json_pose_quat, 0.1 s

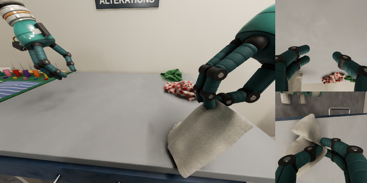R 343 -109 898, -6 48 -87, 0 88 48, 0, tips 0 -5 142, 12 7 144, -12 7 145. L 489 295 901, 11 -38 -92, 99 5 10, 43, tips 0 31 146, 12 -30 147, -12 -30 146. Base. Head 6 29. Camera 193 9 992, 87 9 -48, 10 -100 0
{"right": {"position": [0.343, -0.109, 0.898], "rotation": [0.030, 0.008, -0.968, -0.248], "gripper": 0.000, "thumb": [0.000, -0.005, 0.142], "index": [0.012, 0.007, 0.144], "middle": [-0.012, 0.007, 0.145]}, "left": {"position": [0.489, 0.295, 0.901], "rotation": [0.175, 0.683, 0.702, -0.102], "gripper": 0.043, "thumb": [0.000, 0.031, 0.146], "index": [0.012, -0.030, 0.147], "middle": [-0.012, -0.030, 0.146]}, "base": [0.000, 0.000, 0.000], "head": [0.099, 0.498]}

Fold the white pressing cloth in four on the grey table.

{"right": {"position": [0.340, -0.145, 0.879], "rotation": [0.013, 0.006, -0.959, -0.281], "thumb": [0.000, 0.013, 0.132], "index": [0.012, -0.009, 0.136], "middle": [-0.012, -0.009, 0.136]}, "left": {"rotation": [0.174, 0.683, 0.702, -0.102]}, "head": [0.098, 0.496]}
